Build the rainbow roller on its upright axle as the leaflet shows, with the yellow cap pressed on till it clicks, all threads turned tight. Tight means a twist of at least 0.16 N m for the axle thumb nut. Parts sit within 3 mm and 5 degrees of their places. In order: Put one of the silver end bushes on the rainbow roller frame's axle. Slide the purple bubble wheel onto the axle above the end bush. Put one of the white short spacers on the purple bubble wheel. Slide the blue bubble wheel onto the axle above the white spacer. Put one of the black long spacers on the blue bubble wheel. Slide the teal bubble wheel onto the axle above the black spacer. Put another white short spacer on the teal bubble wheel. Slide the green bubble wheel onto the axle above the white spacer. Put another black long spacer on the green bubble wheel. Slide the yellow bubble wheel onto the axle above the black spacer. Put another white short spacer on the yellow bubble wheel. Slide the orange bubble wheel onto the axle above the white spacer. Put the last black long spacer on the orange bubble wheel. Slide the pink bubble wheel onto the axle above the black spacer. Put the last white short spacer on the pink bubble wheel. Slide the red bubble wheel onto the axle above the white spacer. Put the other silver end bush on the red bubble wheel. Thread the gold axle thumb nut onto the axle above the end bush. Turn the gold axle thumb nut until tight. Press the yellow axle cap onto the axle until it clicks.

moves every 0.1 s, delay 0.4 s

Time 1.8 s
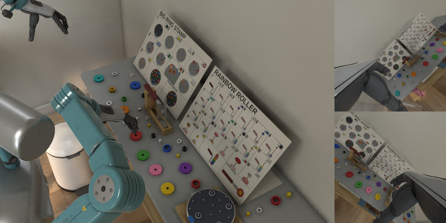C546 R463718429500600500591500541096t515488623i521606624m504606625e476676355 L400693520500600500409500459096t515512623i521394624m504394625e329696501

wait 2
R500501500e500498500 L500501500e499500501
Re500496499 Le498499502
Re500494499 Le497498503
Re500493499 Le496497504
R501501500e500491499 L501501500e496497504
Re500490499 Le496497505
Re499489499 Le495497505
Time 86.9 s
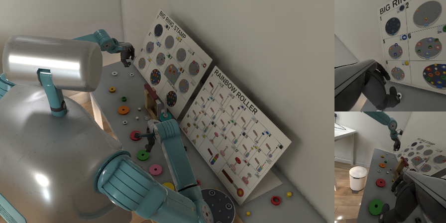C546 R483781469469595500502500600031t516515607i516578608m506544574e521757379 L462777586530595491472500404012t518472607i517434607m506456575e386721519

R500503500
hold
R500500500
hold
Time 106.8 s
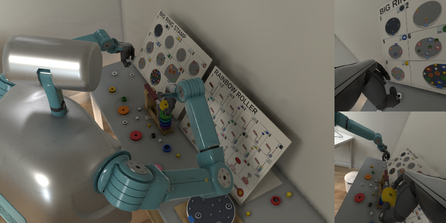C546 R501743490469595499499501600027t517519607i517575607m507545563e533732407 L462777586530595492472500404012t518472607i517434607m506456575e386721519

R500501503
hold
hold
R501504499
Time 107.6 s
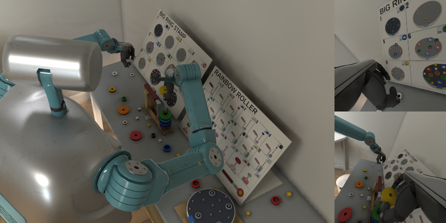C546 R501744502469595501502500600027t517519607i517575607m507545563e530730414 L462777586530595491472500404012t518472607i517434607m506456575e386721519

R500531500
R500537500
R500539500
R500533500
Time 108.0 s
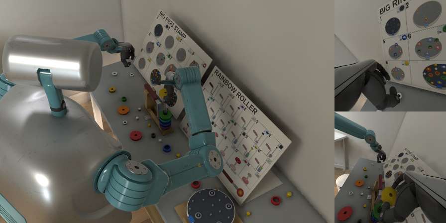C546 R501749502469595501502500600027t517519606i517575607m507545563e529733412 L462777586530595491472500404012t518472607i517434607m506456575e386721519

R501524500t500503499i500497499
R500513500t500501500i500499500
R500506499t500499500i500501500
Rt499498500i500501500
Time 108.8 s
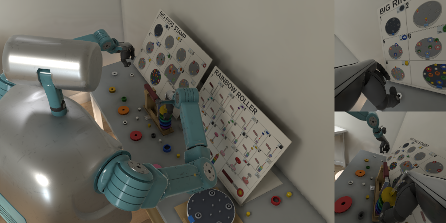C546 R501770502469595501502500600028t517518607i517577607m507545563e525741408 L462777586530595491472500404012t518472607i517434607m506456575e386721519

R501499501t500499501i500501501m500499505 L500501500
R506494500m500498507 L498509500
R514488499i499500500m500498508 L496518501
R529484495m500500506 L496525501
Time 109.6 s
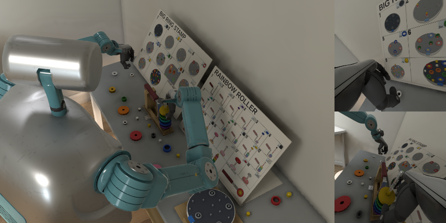C546 R505766502469595501502500600032t516514609i516580609m507543571e529738407 L461782586530595491472500404012t518472607i517434607m506456575e388723518

R536484461500502500500 L500502500
R535485462499502500500
R535485462499502500500
R535485461500502500500
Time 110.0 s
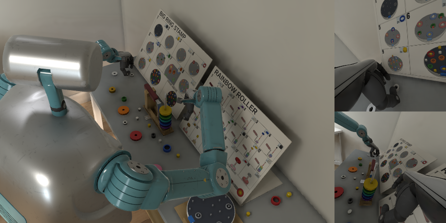C546 R523759491469595502504499600033t516514609i515580609m507544573e538736395 L460791586530595491472500404012t518472607i517434607m506456575e390726517

R535485461500502500500
R532486465499502501500e511486469
R528487470
R521491478499501500500
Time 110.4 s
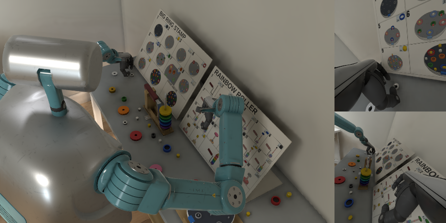C546 R538752474470595503508499600033t516514609i515580609m507544574e544733380 L460791586530595491472500404012t518472607i517434607m506456575e390726517

R513495486
R506497494500501500500
hold
hold
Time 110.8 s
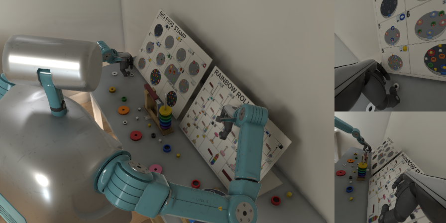C546 R550747460469595504510499599033t516514609i515580609m507544574e547728370 L460791586530595492472500404012t518472607i517434607m506456575e390726517

hold
hold
hold
R499501500
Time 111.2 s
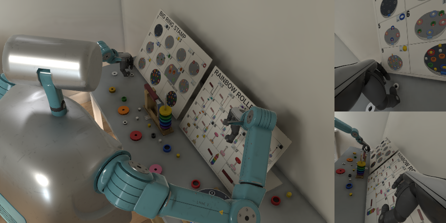C546 R553745456469595504511500599033t516514609i515580609m507544574e548727367 L460791586530595491472500404012t518472607i517434607m506456575e390726517

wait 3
L502505499
L503510498
L503511498
L502509499
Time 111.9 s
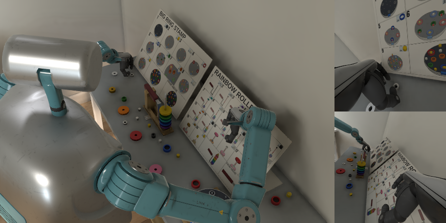C546 R553745456469595504511500599033t516514609i515580609m507544574e548727367 L460791586530595491472500404012t518472607i517434607m506456575e390726517

L503508499
L502508499t500497500i500502501
L502506500t500495500i500505501
L501503500
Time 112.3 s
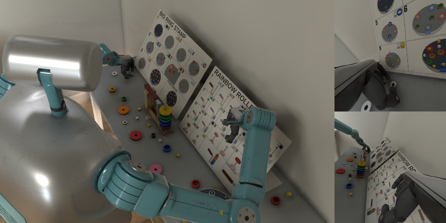C546 R553745456469595504511500599033t516514609i515580609m507544574e548727367 L462795585530595491472500404012t518472607i517434607m506456575e392727516

R500500501 L500503500i501505500
Li501505500
Lt500502500i500501500
Lt500501499i500502499m500500498
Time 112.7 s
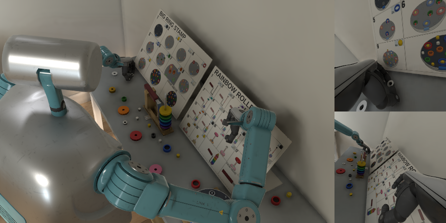C546 R553745456469595504511500599033t516514609i515580609m507544574e548727367 L462797585530595492472500404008t518469606i518436608m506456575e394728515

Lt500500498i500502498m500500497
Lt500498499i500503499
Lm500500497
Lm500500497
hold
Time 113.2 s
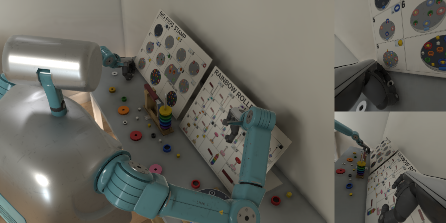C546 R553745456469595504511500599033t516514609i515580609m507544574e548727367 L462797585530595492472500404006t518469606i518440608m507456574e394728515

L499498499m500500497
L499493499
L501483498m500500498
L504474493500501500500
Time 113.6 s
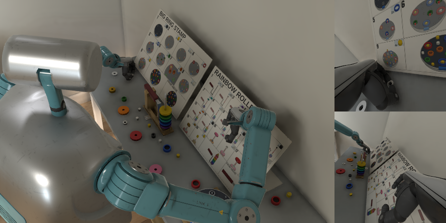C546 R553745456469595504511500599033t516514609i515580609m507544574e548727367 L462797585530595492472500404005t518468606i518440607m507456570e394728515

L509471482500505500500
L515472470500510500500m500500501
L519473462500512500500
L520474459499512500500e487490503
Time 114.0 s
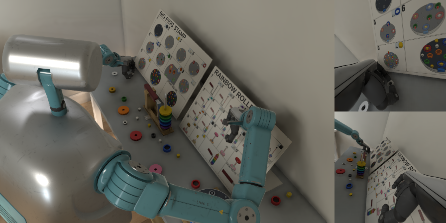C546 R553745457469595504511500599033t516514609i515580609m507544574e548727367 L463792585530595492472500404005t518468606i518440608m507456567e390726517

L520475459499512500500e491489504
L521474459499512500500
L521474459499513500500m500500499
L521474459499513500500
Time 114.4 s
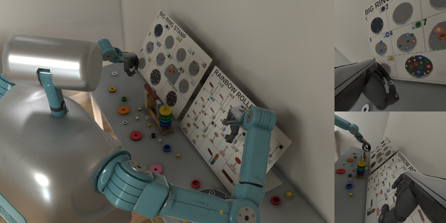C546 R553745457469595504511500599033t516514609i515580609m507544574e548727367 L468781573528595489461501408005t518468606i518440608m507456568e384724517

L520475459499512500500
L521474459499512500500
L521474459500512500500
L521475460500512500500
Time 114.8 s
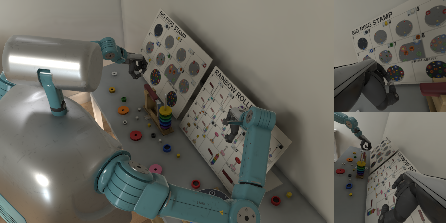C546 R553745457469595504511500599033t516514609i515580609m507544574e548727367 L477768553525595483443500418005t518468606i518440608m507456568e381719519

L521474460499512500500e516491504
L521474459499512500500
L521475459500512500500
L521478459500512500500m500500501
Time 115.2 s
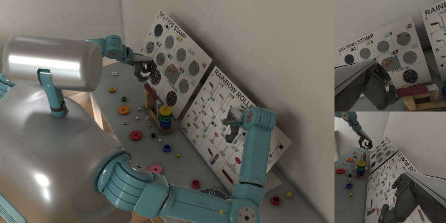C546 R553745457469595504511500599033t516514609i515580609m507544574e548727367 L486757535522595479430501429005t518468606i518440608m507456567e386717520

L520486461499510500500
L517494465499508500500
L512500474500505500500
L508502484500503500500
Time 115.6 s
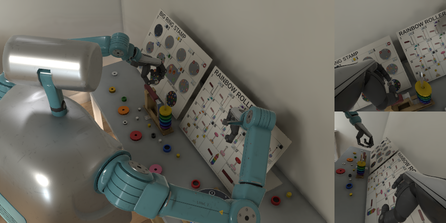C546 R553745456469595504511500599033t516514609i515580609m507544574e548727367 L495746517518595475418501443005t518468606i518440608m507456567e395714521

L504502493
L501501498
hold
hold
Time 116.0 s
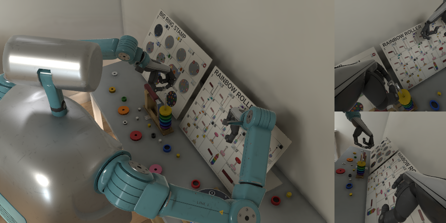C546 R553745456469595504511500599033t516514609i515580609m507544574e548727367 L501744503515595473413500451005t518468606i518440608m507456568e403715520

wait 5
L500503501
L500506502
L500508501
L501510500
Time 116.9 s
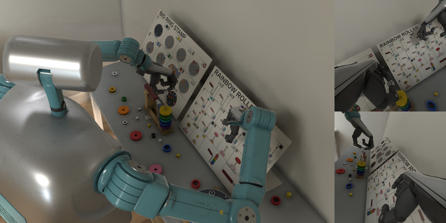C546 R553745457469595504511500599033t516514609i515580609m507544574e548727367 L501744502515595473412500452005t518468606i518440608m507456568e403715520

L501519500e498505498
L500528500t499500500
L499534500
L500535500
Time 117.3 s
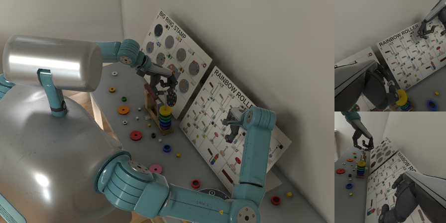C546 R553745457469595504511500599033t516514609i515580609m507544574e548727367 L501746502515595473412500452005t518468606i518440608m507456568e403716519

L500530500
L500522500i500502499
L500513500i500501500
L500505500t500501500i500499500
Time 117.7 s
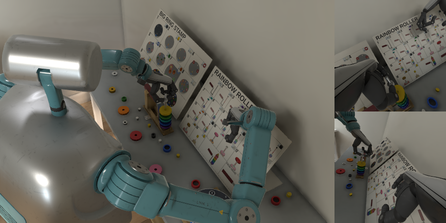C546 R553745457469595504511500599033t516514609i515580609m507544574e548727367 L502759502515595473412500452005t518468606i518440608m507456568e401722517

Lt500502500i500498500
Lt500503501i500498500
Lt500503500i500497500
Lt500505500i499494500m500500501
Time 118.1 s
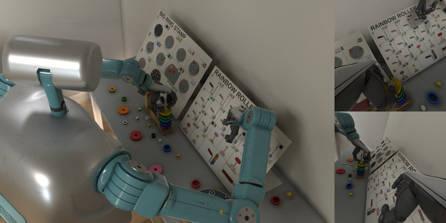C546 R553745457469595504511500599033t516514609i515580609m507544574e548727367 L502767502515595473412500452005t518468606i518440608m507456568e401725516

Lt500505500i499493500m500500503
Lt499503500i499496500m500500505
L499499501i500499500
L497495505m500500503
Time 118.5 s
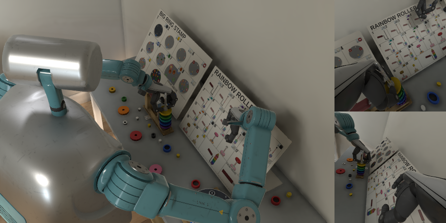C546 R553745457469595504511500599033t516514609i515580609m507544574e548727367 L502768502515595473412500452009t517471606i518438608m507456568e401725516

L493490512t500498500
L483488522t500501501i499498500
L472490530t500506501i499493500
L462497530t499510501i499489500e462488505
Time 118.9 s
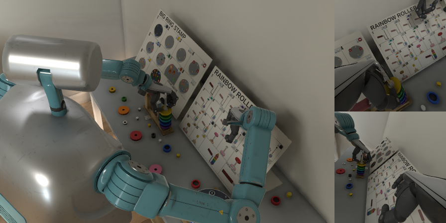C546 R553745456469595504511500599033t516514609i515580609m507544574e548727367 L501767503515595473412500452016t517475606i517432608m507456573e400725516

L456505525t499509501i499491500e456490502
L453510521e454492498
L453511519e455492495
L453512519e458490492
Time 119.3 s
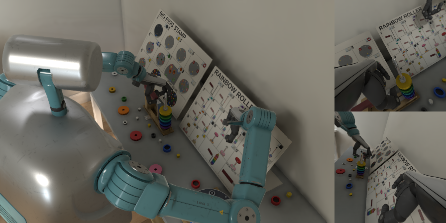C546 R553745457469595504511500599033t516514609i515580609m507544574e548727367 L492763513515595473412500452020t517478607i517428608m507457574e388720519

L454515518e462489491
L461525515
L470537511
L483541507
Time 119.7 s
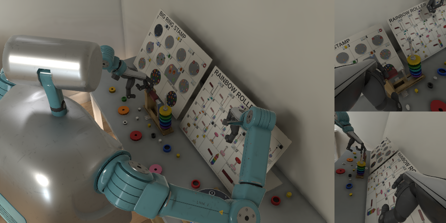C546 R553745457469595504511500599033t516514609i515580609m507544574e548727367 L472767523515595473412500452031t516485608i516421608m507457574e369716517

L494539503
L500529500
L500519500
L500509500
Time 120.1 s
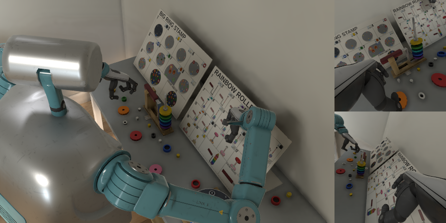C546 R553745457469595504511500599033t516514609i515580609m507544574e548727367 L457779529515595473412500452031t516485608i516421608m507457574e360717514

hold
hold
hold
hold
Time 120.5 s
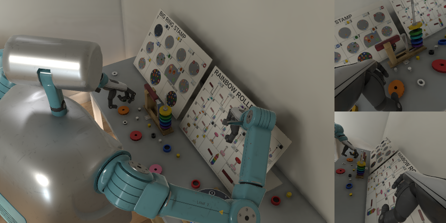C546 R553745457469595504511500599033t516514609i515580609m507544574e548727367 L456790529515595473412500452031t516485608i516421608m507457574e362721513

L501505499
L501510497
L501511496
L502508497
L502507498
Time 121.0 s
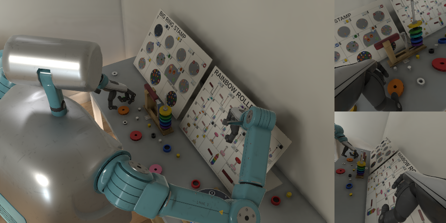C546 R553745456469595504511500599033t516514609i515580609m507544574e548727367 L457791529515595473412500452031t516485608i516421608m507457574e362721513

L501508498t500498499i500503500
L500506499t501496499i501505500
L500504500
Li500501500
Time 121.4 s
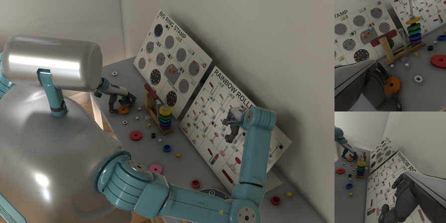C546 R553745456469595504511500599033t516514609i515580609m507544574e548727367 L457795528515595473412500452031t516485608i516421608m507457574e364723513

Lt499497500i500502499
Lt499495499i500504498m500500497
hold
Lt500495499i501505499m500500497
Lm500500497
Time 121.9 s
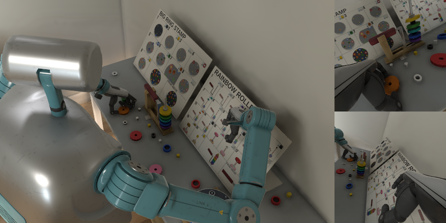C546 R553745456469595504511500599033t516514609i515580609m507544574e548727367 L457796527515595473412500452028t517483607i516424608m507457574e364724513

hold
L500499500m500500497
L500493500
L501482500t499496499m500500497
L501473500
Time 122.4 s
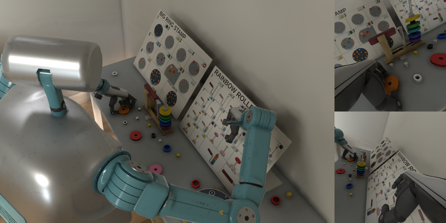C546 R553745456469595504511500599033t516514609i515580609m507544574e548727367 L457797527515595473412500452026t517482606i517425607m507456570e364724513

L502469499m500500497
L505466497
L510464494
L516463491m500499498
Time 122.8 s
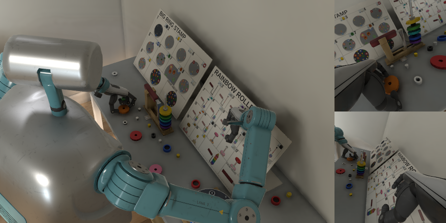C546 R553745457469595504511500599033t516514609i515580609m507544574e548727367 L457792527515595473412500452026t516481606i517424608m507456566e362721513

L524464487e514494508
L531466483e523496510
L535466482
L535467481
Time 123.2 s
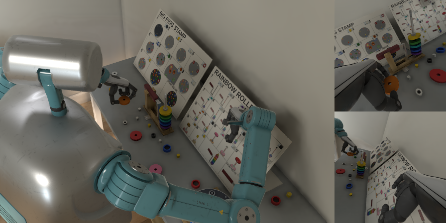C546 R553745457469595504511500599033t516514609i515580609m507544574e548727367 L460777525515595473412500452026t516481606i517424608m507456564e362717515

L534467481
L535467481
L536468480
L536471480
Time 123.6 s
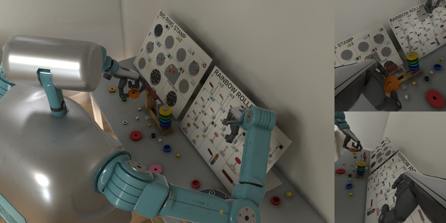C546 R553745457469595504511500599033t516514609i515580609m507544574e548727367 L474761518515595473412500452026t516481606i517424608m507455563e374716519

L535480481
L532491482e535496499
L524498487
L515501492
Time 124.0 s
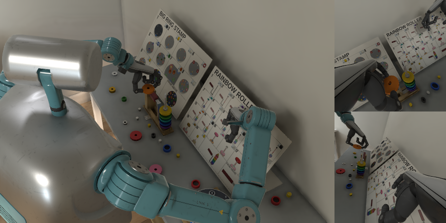C546 R553745457469595504511500599033t516514609i515580609m507544574e548727367 L489747509515595473412500452026t516481606i517424608m507455563e391714521

L507502496
R500500500
hold
hold
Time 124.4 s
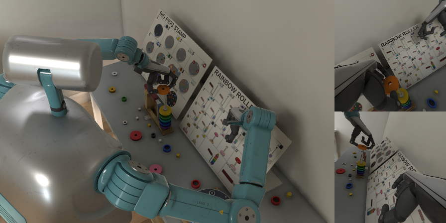C546 R553745456469595504511500599033t516514609i515580609m507544574e548727367 L500744503514595473412500452026t516481606i517424608m507455563e402713520

L499503500
L499507500
L499512500
L500518500
L500529500500499500500
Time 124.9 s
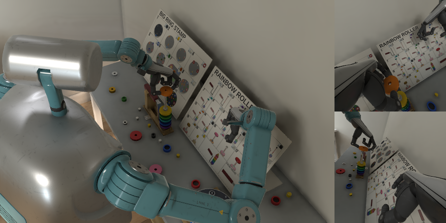C546 R553745456469595504511500599033t516514609i515580609m507544574e548727367 L502744502515595473412500452026t516481606i517424608m507455563e403714520

L500537500
L500536500
L500529499t501498500i500504499
L500517500t500499500i500501500
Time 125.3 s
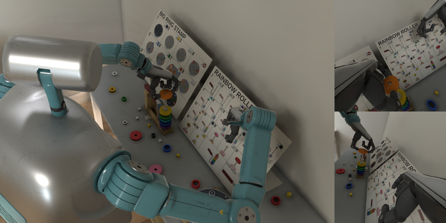C546 R553745456469595504511500599033t516514609i515580609m507544574e548727367 L502751502515595473412500452026t516481606i517424608m507455563e402718519

L500506500t500501500i500499500
Lt499501500
Lt499502500i500498500
Lt500503501i500498501
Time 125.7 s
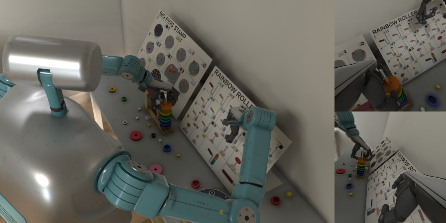C546 R553745457469595504511500599033t516514609i515580609m507544574e548727367 L502765502515595473413500451027t516481607i516424608m507455563e401724517

Lt500503502i500497502
L499499501m500500501
L497495505i499499501m500501506
L494490510m500502507
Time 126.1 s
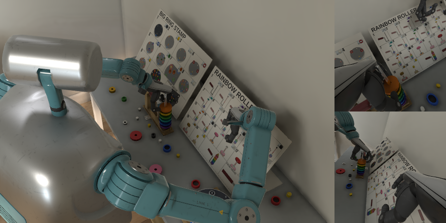C546 R553745456469595504511500599033t516514609i515580609m507544574e548727367 L502765502515595473413500451030t516484607i516422608m507455563e401724516

L486489516m500502508
L480491518500498500500t500497498i500503498m499500507e479489506
L480496511500493500500t501492498i501509498
L483501501500487500500t502488498i502512498
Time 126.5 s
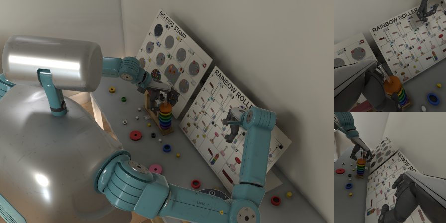C546 R553745456469595504511500599033t516514609i515580609m507544574e548727367 L501764503515595473413500451033t516486609i516420610m507456566e400724517

L485506492500484501500i501510499
L485508488500483501500t500498500
L485510486500482500500i500503500
L486511485500482500500
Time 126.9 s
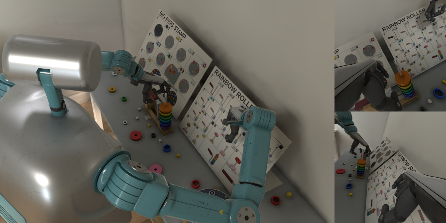C546 R553745457469595504511500599033t516514609i515580609m507544574e548727367 L493761509517595474417500445025t516481607i516425608m506457574e393720519

L490513485500483500500t500498499
L494514486500483500500t501496499i500501500
L497516487500483501500t500498499i500503499m500500499
L500518488500483501500t500499500i500501500m501500500e518517490
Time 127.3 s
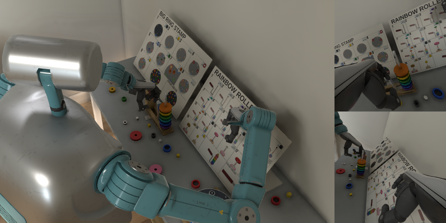C546 R553745456469595504511500599033t516514609i515580609m507544574e548727367 L487765504523595479434500425017t517476607i517433608m506457574e389725517

L504520489500483500500i500502500
L506521490501483500500t500497499i500503499m500500498
L506521490501483500500t501499500i500499500m500500501
L505522491500483500500
